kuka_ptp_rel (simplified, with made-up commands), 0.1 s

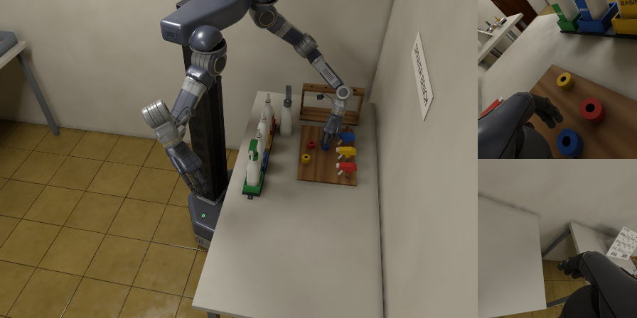R joints 98 53 -25 93 57 -108 -28, 262 -601 412, 0 0 -100, 97 -25 0, 96, tips 15 -12 123, 21 106 124, 4 106 125, -13 107 122, -28 104 102. L joints 46 47 -95 57 95 -58 -89, 461 151 57, 0 0 -100, 0 100 0, 49, tips 16 -14 125, 24 -79 125, 6 -79 125, -10 -40 65, -21 -39 59. Torso joints 700. Base. Camera 821 -1241 1331, -37 60 -71, 87 50 -3

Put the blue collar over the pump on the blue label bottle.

L: PTP_REL {A1 -0.43, A2 -0.69, A3 0.30, A4 -1.20, A5 0.04, A6 0.31, A7 -1.05}
L: GRIP(48.8)
